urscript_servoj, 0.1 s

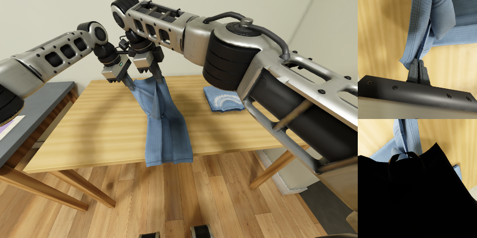R joints 99 -16 -88 29 77 -102 -28, 578 6 1019, 17 -28 -95, 92 -31 25, 2. L joints 87 21 -74 51 88 -83 -81, 628 130 967, 17 -28 -95, -92 31 -25, 2. Torso joints 377. Base. Head -7 45. Camera 121 -10 1253, 71 -9 -70, -12 -99 0
servoj([1.7343, -0.2716, -1.5427, 0.5033, 1.3354, -1.7734, -0.4850]) # right
rq_move(250) # right
servoj([1.5175, 0.3598, -1.3000, 0.8911, 1.5340, -1.4460, -1.4076]) # left
rq_move(249) # left
set_torso([0.377])
set_base([0.000, 0.000, 0.0000])
set_head([-0.1219, 0.7793])

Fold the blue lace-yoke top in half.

servoj([1.7163, -0.2366, -1.5420, 0.5681, 1.3273, -1.7544, -0.4577]) # right
rq_move(255) # right
servoj([1.5025, 0.3535, -1.2997, 0.8809, 1.5304, -1.4344, -1.4153]) # left
rq_move(255) # left
